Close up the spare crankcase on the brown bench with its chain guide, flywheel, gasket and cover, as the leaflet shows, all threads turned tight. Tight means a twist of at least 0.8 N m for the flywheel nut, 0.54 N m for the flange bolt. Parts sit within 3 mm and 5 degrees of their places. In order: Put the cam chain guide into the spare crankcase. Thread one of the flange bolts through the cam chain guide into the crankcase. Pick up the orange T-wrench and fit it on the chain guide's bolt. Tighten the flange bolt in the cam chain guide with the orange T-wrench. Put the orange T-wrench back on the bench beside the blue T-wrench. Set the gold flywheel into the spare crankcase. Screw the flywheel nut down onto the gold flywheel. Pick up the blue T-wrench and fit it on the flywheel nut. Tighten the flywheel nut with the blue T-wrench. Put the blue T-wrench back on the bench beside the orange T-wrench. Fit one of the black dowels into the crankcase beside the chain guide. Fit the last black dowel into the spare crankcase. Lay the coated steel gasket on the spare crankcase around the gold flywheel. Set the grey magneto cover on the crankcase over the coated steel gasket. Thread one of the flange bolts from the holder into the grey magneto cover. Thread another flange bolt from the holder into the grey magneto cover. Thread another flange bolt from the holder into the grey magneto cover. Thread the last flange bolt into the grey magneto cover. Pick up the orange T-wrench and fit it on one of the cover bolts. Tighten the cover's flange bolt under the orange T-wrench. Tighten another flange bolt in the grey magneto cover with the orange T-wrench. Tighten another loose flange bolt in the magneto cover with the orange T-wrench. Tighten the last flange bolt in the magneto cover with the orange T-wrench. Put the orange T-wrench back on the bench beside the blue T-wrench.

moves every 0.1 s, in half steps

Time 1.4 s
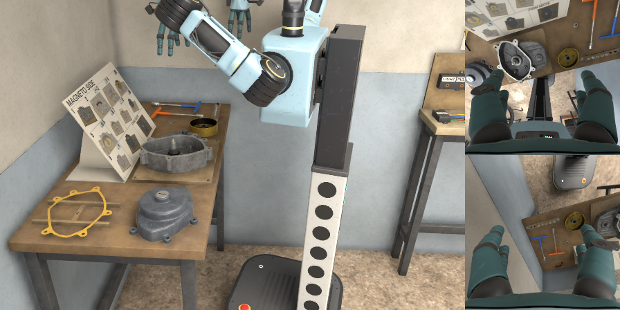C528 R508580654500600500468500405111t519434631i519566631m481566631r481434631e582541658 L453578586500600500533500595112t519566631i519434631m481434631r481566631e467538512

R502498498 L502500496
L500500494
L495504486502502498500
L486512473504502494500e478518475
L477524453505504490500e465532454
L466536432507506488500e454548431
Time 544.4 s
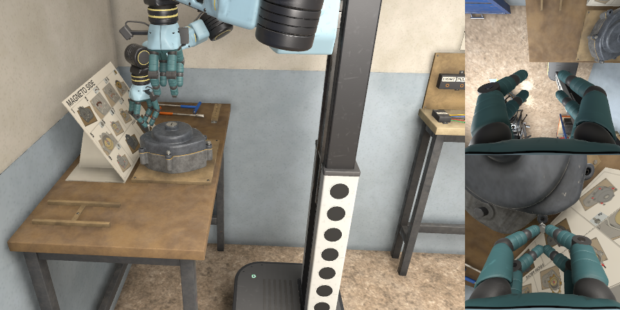C528 R427635566500600500422500438006t518489631i519511632m481507631r481495631e487564611 L465570464500600501506499600044t519531631i519470631m481469631r481530631e522525413

R503506497
R505510497
R505510497
R503510497e496496493
R504510499
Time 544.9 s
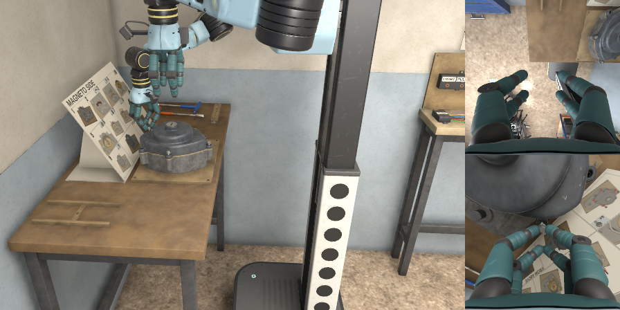C528 R427637565500600500422500438006t518489631i519511632m481507631r481495631e487565610 L465570464500600501506499600044t519531631i519470631m481469631r481530631e522525413

R502508500
R502506502
R502506502
hold
hold
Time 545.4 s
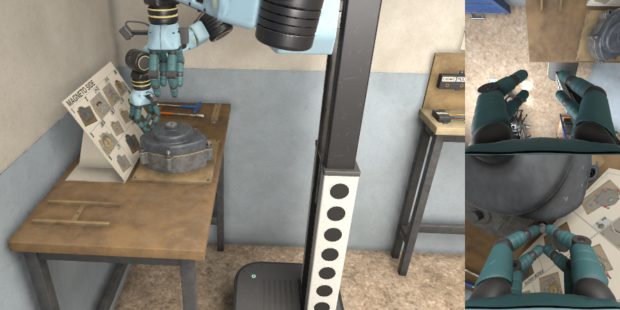C528 R427639565500600500422500438006t518489631i519511632m481507631r481495631e487564609 L465570464500600501506499600044t519531631i519470631m481469631r481530631e522525413

hold
R502500502
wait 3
R503502503
R503508503
R503512503
R503512503
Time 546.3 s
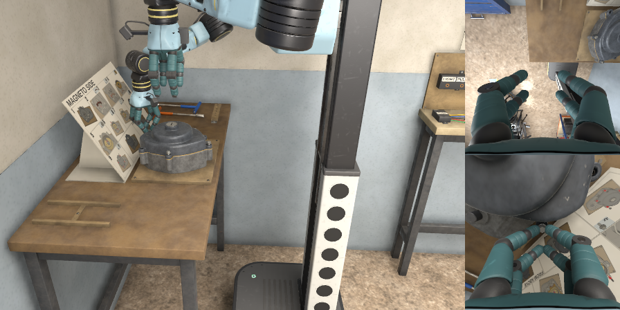C528 R427641565500600500421500438006t518489631i519511632m481507631r481495631e487565609 L465570464500600501506499600044t519531631i519470631m481469631r481530631e522525413

R503512503
R503510503
R503508503
R502504502
hold
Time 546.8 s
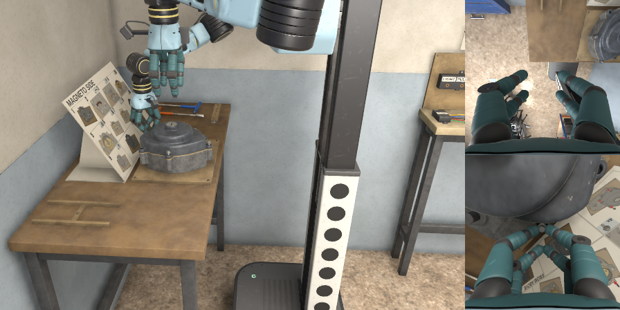C528 R428642565500600500422500438005t518489631i519510631m481507631r481495631e487565608 L465570464500600501506499600044t519531631i519470631m481469631r481530631e522525413

hold
R502502502
Rt500504498i500494498m500495498r500505498
Rt500502499i500498499m500498499r500502499
Rt500499500i500501500m500501500r500499500
Rt500497500i500503500m500503500r500497500
Rt500495500i500505500m500505500r500495500
Rt500494500i500506500m500507500r500491500
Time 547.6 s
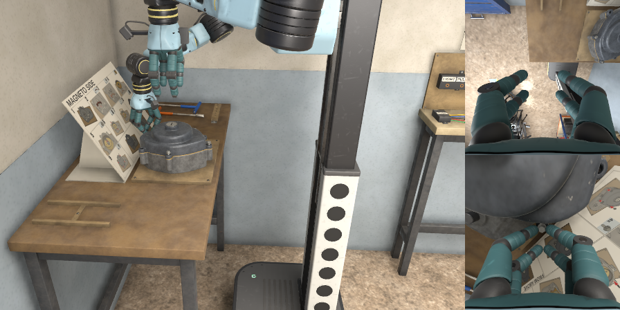C528 R427643565500600500422500438012t518485631i519513631m481510631r481492631e488565608 L465570464500600501506499600044t519531631i519470631m481469631r481530631e521525413

Rr500492500
Rt500500501i500501499
R502496502t500502500r500497500
R502492502i500499500m500501500
R502484502
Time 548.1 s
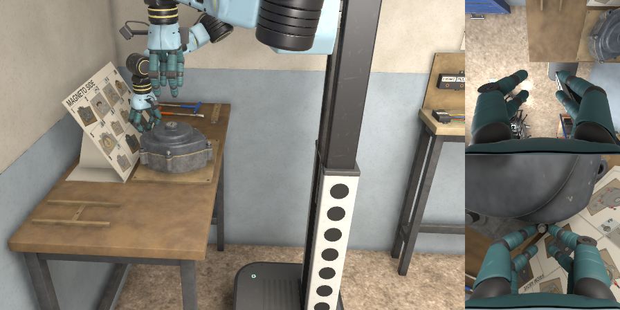C528 R427642565500600500422500438016t518483631i519516631m481516631r481484631e488565608 L465570464500600501506499600044t519531631i519470631m481469631r481530631e522525413

R503464503
R503448503
R503452503
R502470502
hold
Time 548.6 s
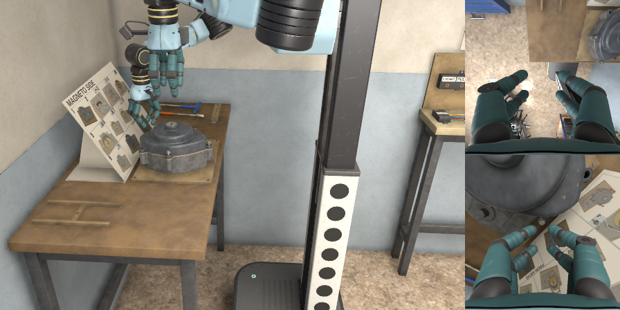C528 R428635565500600500422500438016t518484631i519516631m481516631r481484631e487564612 L465570464500600501506499600044t519531631i519470631m481469631r481530631e522525413

R502494502
hold
R502498502
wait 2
R513476512500508500500t500496500i500505500m500505500r500495500
R524452525500520500500
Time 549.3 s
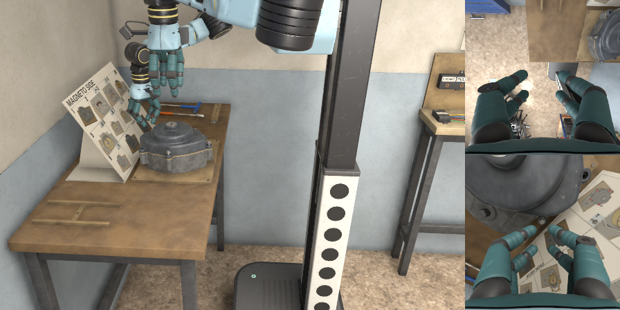C528 R428633565500600500421500439017t518483631i519517631m481517631r481483631e487563612 L465570464500600501506499600044t519531631i519470631m481469631r481530631e522525413

R540432551500542500500t500496500i500504500
R551428573500564500500
R553428593500582500500e544490597
R552434605502590498500e549486596
R543438613502592498500
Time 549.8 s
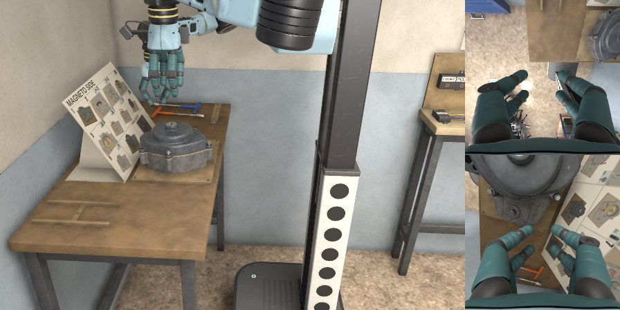C528 R437619580499600500402499479025t518479631i519521631m481521631r481479631e495562631 L465570464500600501506499600044t519531631i519470631m481469631r481530631e522524413

R536444617502594498500
R526448619500594498500
R518452621500594498500
R511454625500594498500
R501456627502594498500
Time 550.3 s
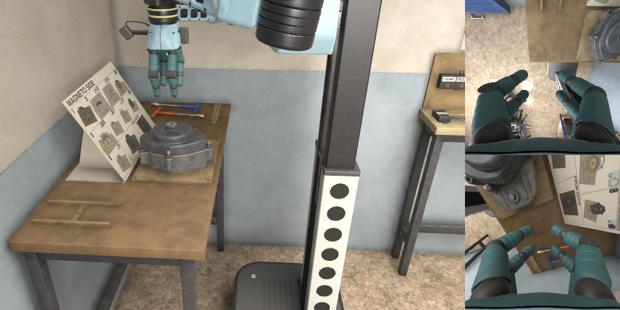C528 R442609602499600500408500540025t518479631i519521631m481521631r481479631e506558647 L465570464500600501506499600044t519531631i519470631m481469631r481530631e522525413

R493460628502594500500
R485462630502594500500
R477464630502592500500
R471466629500592500500
R468472624500588500500e491476506
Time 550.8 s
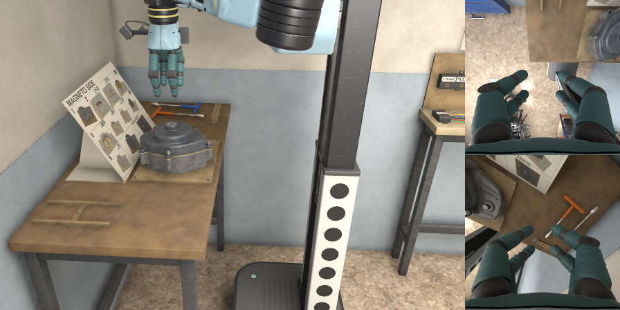C528 R438600632500600500461501592025t518479631i519521631m481521631r481479631e511553653 L465570464500600501506499600044t519531631i519470631m481469631r481530631e521525413

R466478618502582500500
R467486603502572500500
R470494586502560502500
R475506563502542502500
R483514543502524502500
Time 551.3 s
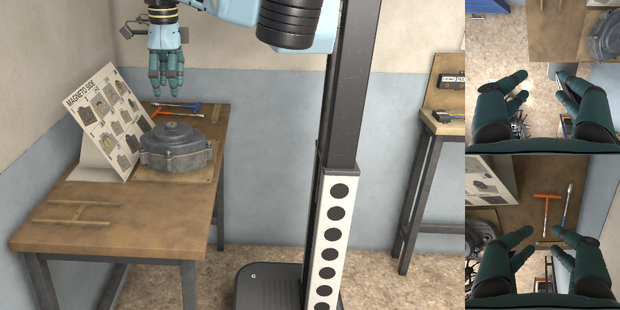C528 R431597654500600499512501599025t518479631i519521631m481521631r481479631e507549652 L465570464500600501506499600044t519531631i519470631m481469631r481530631e522524413

R491514523
R496508511
hold
hold
hold
hold
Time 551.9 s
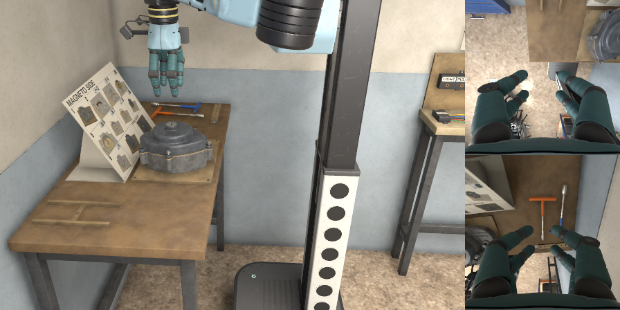C528 R429599657500600500516500599025t518479631i519521631m481521631r481479631e506550651 L465570464500600501506499600044t519531631i519470631m481469631r481530631e522524413

hold
R502500498
hold
R503498497
R503498497
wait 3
R502504500e496504499 L502504500e496508501
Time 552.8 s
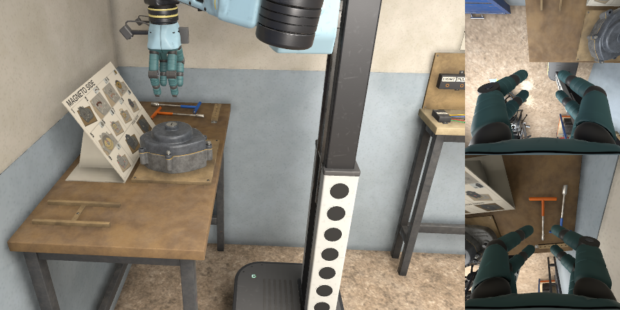C528 R429599656500600500516500599025t518479631i519521631m481521631r481479631e506550651 L465570464500600501506499600044t519531631i519470631m481469631r481530631e522524413

R502514500e496514499 L502514500e496518501
R502528500e496528499 L502528500e496532501
R502540500e498542498 L502540500e498544500
R502552500e498552498 L502552500e498552500
R504562499e497558497 L502564500e498556500
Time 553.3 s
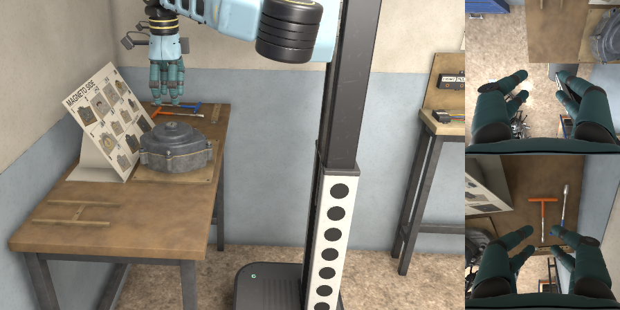C528 R429606656500600500516500599025t518479631i519521631m481521631r481479631e506556651 L465576464500600501506499600044t519531631i519470631m481469631r481530631e521531413

R504564499e497558497 L504564499e498556500
R502558500e497554497 L504560499e498554500
R502552500e497552497 L504554499e498552500
R502548500e498550498 L502550500e496552501
R502550500e498550498 L502550500e496552501
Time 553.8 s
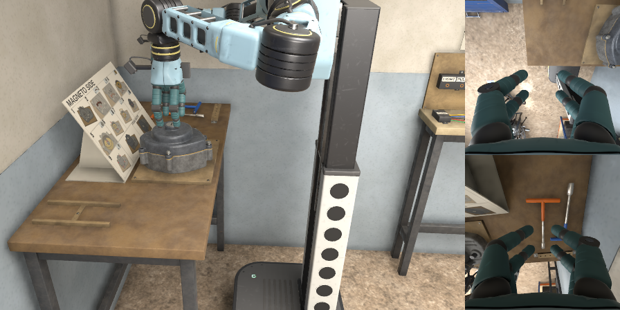C528 R429618656500600500516500599025t518479631i519521631m481521631r481479631e506567651 L465588464500600501506499600044t519531631i519470631m481469631r481530631e522542413

R502548500e498550498 L502548500e496552501
R502546500e498550498 L502546500e496552501
R504548499e498552498 L502548500e498552500
R504548499e498550498 L504548499e498552500
R502550500e498550498 L504550499e498552500
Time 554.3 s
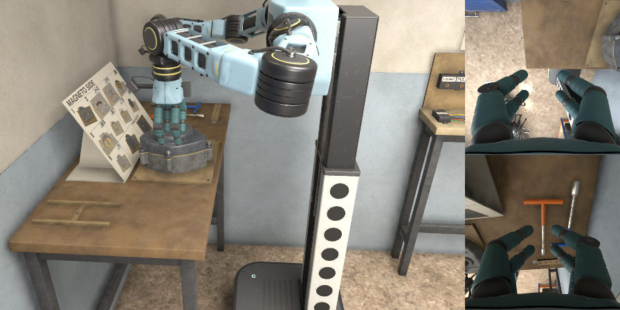C528 R429629656500600500516500599025t518479631i519521631m481521631r481479631e506578651 L465600464500600501506499600044t519531631i519470631m481469631r481530631e522553413

R502550500e496550499 L504550499e496552501
R502548502e496552499 L502550500e496554501
R502552500e498554498 L502554500e496554501
R502552500e498554498 L502552502e496554501
R502552500e497554497 L502554502e496554501
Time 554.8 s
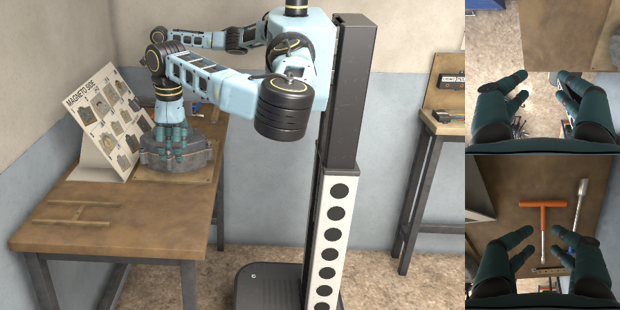C528 R429639656500600500516500599025t518479631i519521631m481521631r481479631e506589651 L465610464500600501506499600044t519531631i519470631m481469631r481530631e522564413

R502550500e498552498 L502550500e496554501
R502544500e498552498 L502544500e496554501
R502536500e498546500 L502536500e496550501
R504522499e498532498 L502524500e496536501
hold
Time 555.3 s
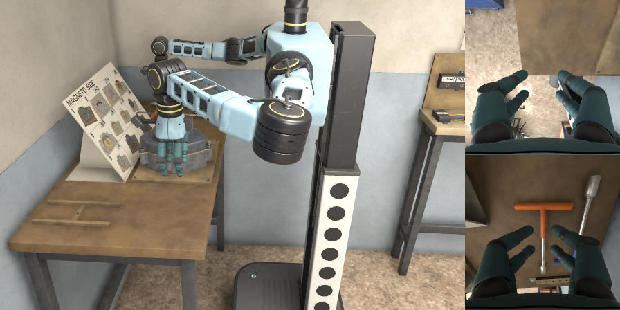C528 R429649656500600500516500599025t518479631i519521631m481521631r481479631e506599651 L465620464500600501506499600044t519531631i519470631m481469631r481530631e522575413

hold
hold
hold
R502516502
R502532502
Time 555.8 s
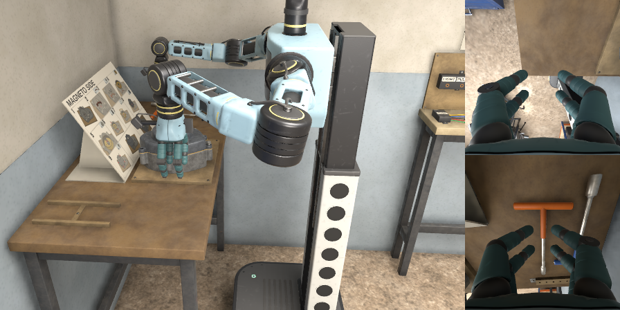C528 R429650656500600500516500599025t518479631i519521631m481521631r481479631e506600651 L465620464500600501506499600044t519531631i519470631m481469631r481530631e521575413

R504544501
R504544501
R504534501
R502520502
hold
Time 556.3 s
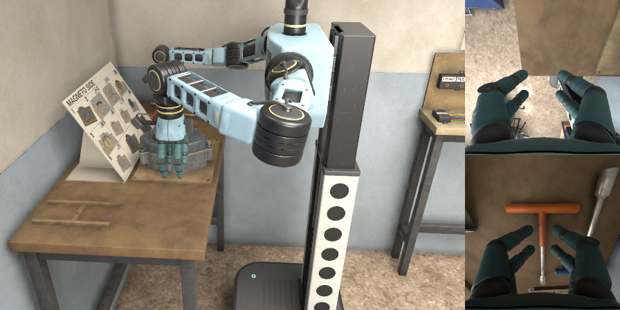C528 R430658657500600500516500599025t518479631i519521631m481521631r481479631e506603650 L465620464500600501506499600044t519531631i519470631m481469631r481530631e521575413

R502502500
hold
hold
R502510500
R504520499
R504528499
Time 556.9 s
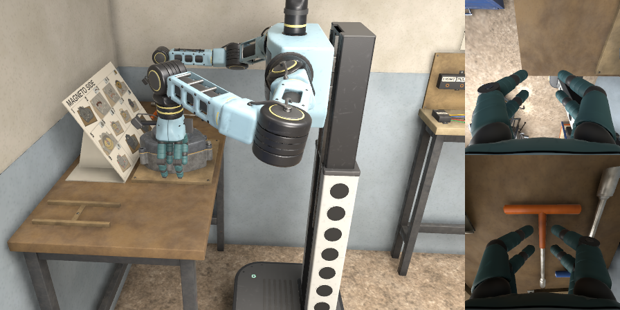C528 R430659657500600500516500599025t518479631i519521631m481521631r481479631e506603649 L465620464500600501506499600044t519531631i519470631m481469631r481530631e521575413

R504530499
R502524500
R502516498t500505500i500494500m500495500r500505500
R502508500
Rm500495500r500505500
